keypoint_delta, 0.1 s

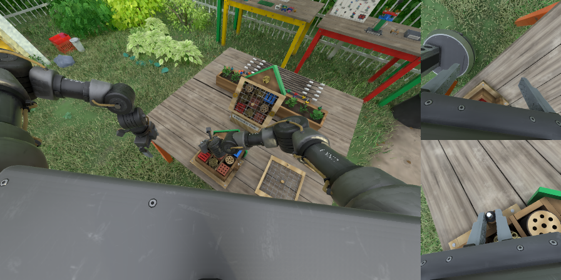R -38 755 396, -36 76 54, 83 0 56, 18. L -281 616 312, 1 100 0, 6 0 100, 110. Base. Camera 846, 0 88 48, 100 0 0

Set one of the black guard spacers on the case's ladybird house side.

R499501499510500506494500495 L500500500 B500500500
